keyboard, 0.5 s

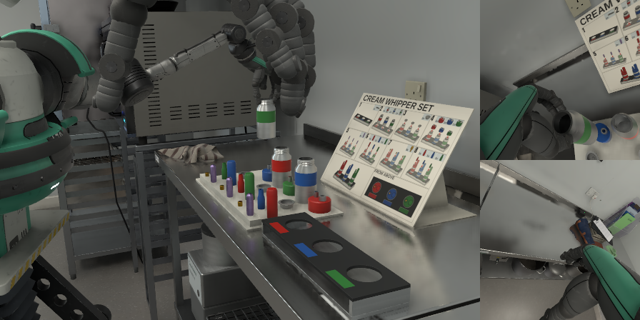R -28 29 287, -1 100 0, 99 1 -13, 96, tips 15 -12 123, 21 106 124, 4 106 125, -13 107 122, -28 104 102. L 72 167 1387, 0 100 0, -78 0 -63, 36, tips 15 -21 124, 24 -72 125, 6 -71 125, -10 -41 58, -21 -40 53. Base. Camera 426, -1 25 97, 100 3 0

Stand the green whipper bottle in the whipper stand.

L> d22 r2 s116 e6 x15 ring 0 -2 -2 little 0 -1 -2
